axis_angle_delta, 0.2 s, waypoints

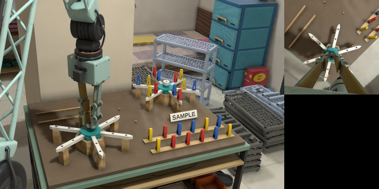R 460 -339 903, 0 0 -100, -83 -56 0, 27. Base. Camera -568 -77 1538, 82 -36 -45, -39 -92 5

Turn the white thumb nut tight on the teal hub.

rotation: 0.00 0.00 -1.00 20.0; gripper: 0.0
base: 0.0 0.0 0.0
